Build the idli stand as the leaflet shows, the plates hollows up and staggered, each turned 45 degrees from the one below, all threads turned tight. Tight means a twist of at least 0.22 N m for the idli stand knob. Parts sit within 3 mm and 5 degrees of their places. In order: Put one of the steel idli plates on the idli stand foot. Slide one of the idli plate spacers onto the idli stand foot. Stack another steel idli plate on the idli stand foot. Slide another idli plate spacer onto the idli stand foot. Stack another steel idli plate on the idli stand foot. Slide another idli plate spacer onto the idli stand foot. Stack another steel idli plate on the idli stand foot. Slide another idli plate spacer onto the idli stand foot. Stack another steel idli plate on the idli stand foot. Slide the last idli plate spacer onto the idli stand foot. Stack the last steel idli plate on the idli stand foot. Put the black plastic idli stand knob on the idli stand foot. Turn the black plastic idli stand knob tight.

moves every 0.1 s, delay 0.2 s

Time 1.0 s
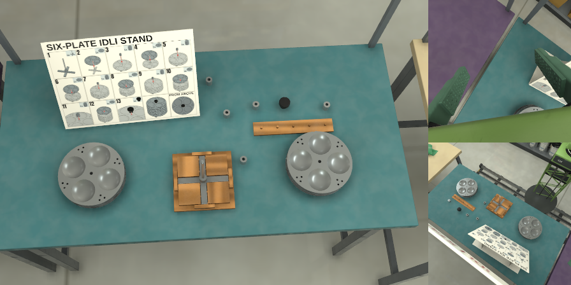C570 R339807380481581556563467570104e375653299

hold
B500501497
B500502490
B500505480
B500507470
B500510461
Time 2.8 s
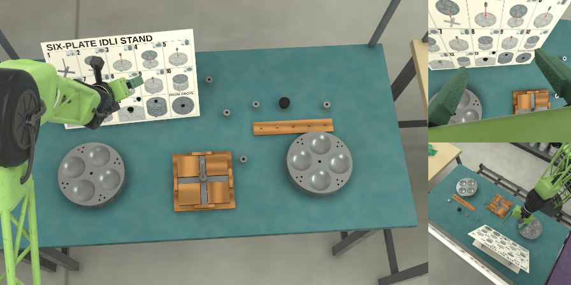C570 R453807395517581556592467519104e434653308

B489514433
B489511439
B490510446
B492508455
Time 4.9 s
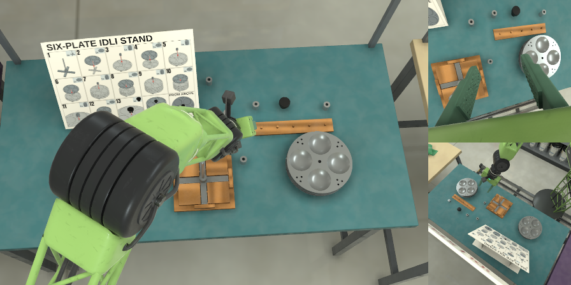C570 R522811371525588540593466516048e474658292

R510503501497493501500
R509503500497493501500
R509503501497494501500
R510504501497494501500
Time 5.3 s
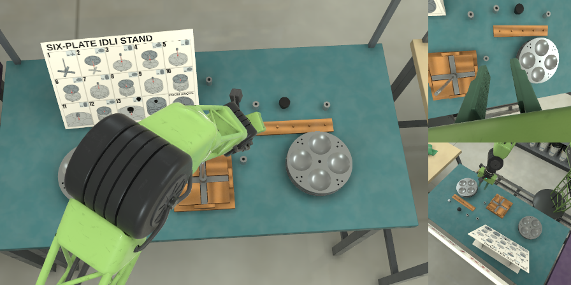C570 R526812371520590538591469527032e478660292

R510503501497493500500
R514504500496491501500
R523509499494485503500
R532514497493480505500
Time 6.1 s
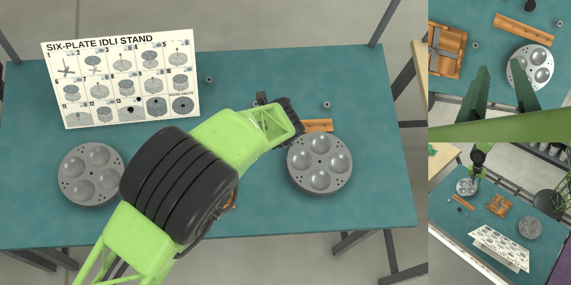C570 R543819371499596529575482563032e497674292

R533513508511483511500
R534510509516483511500
R536508509520482510500
R538506508525483507500
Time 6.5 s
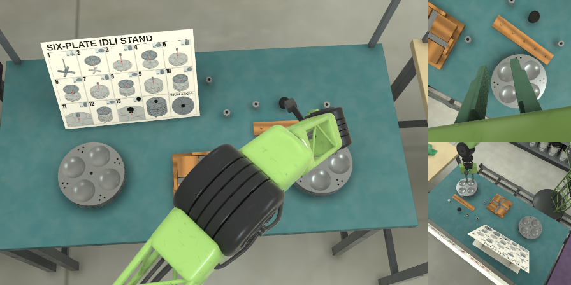C570 R557824374476590536558483580032e516691290

R539504506529484506500
R541502502532485503500
R543502498534486501500
R542503491535488498500
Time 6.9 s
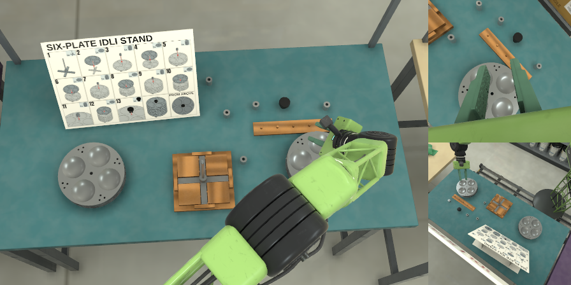C570 R574826377455569557539458582032e535713283

R541507484535490495500
R537513475534491493500
R531520467531491492500
R524527461528491491500
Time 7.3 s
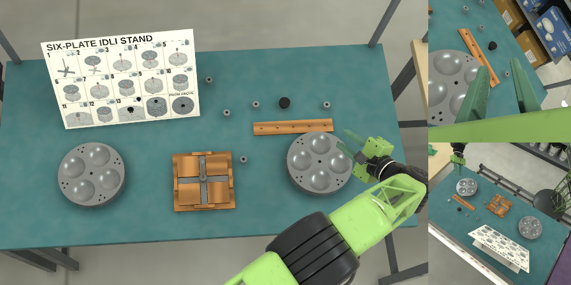C570 R592828372445537575522420556032e551737273

R517533457525491490500
R511534458521492491500
R507531463518494493500
R504523472513496495500
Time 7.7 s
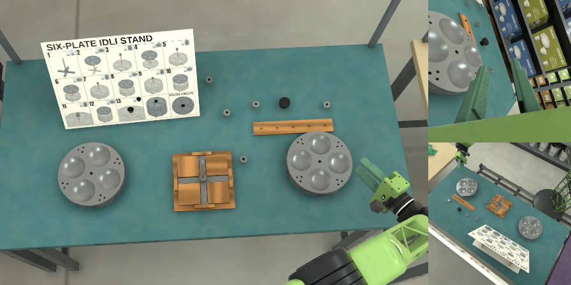C570 R602841354438515577504403522032e562761263

R502517481508497497500
R500508490505498499500
R500504497502500500500
hold
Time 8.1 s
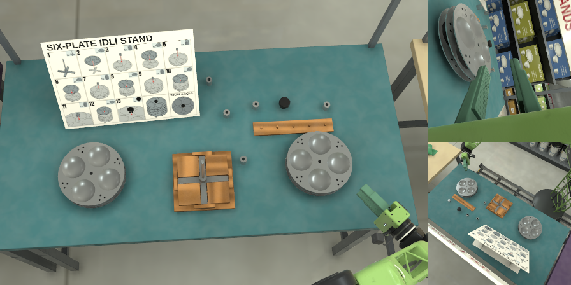C570 R603849344435506575496400505032e565772258

hold
R500501500
R498506502
R496513504
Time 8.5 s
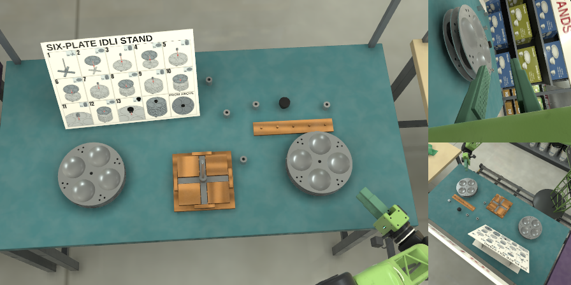C570 R604850343435505576497400504032e565772258

R494523507
R492528510
R490523512
R488514513
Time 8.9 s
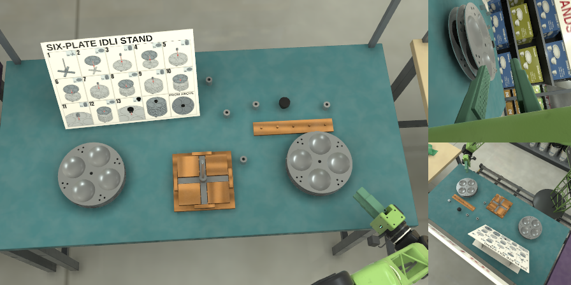C570 R601857345435505576497400504032e564780260

R487506514
R488502515
R488499514
R488500513499499499500
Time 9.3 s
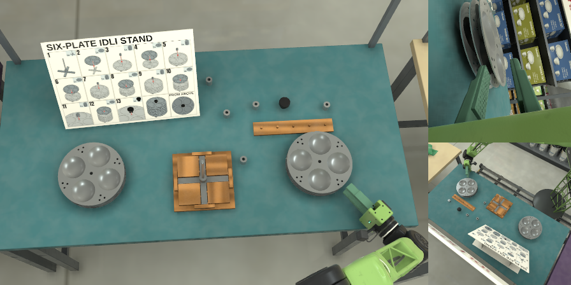C570 R596863351435505576497400504032e561781265

R491501511
R494501508500500500494
R496500504
R497500503499500500482
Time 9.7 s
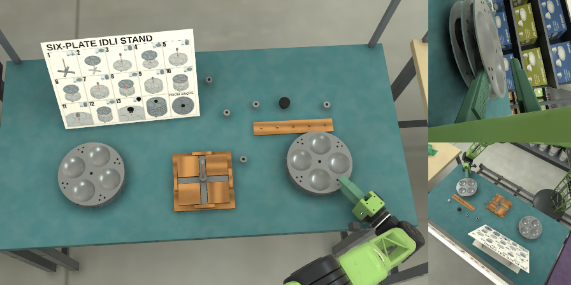C570 R592863357434506575496400505032e559780268

R498502503499500499500
R498504502499500499500
hold
R499500501
